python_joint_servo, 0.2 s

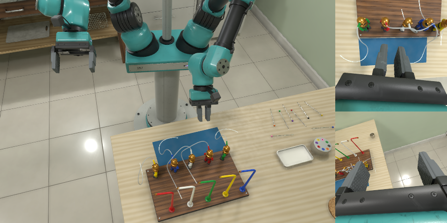R joints 8 4 108 130 -3 26, 604 -335 417, 90 -2 -43, 0 -100 4, 94. L joints -16 35 99 111 -28 67, 661 76 196, 61 1 -79, 1 -100 0, 17. Camera 1186 -109 935, -60 6 -79, 9 100 1
right.servo_j([0.145, 0.069, 1.882, 2.263, -0.048, 0.462])
right.gripper.move(0.094)
left.servo_j([-0.272, 0.619, 1.724, 1.945, -0.486, 1.170])
left.gripper.move(0.017)

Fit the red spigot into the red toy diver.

finish()
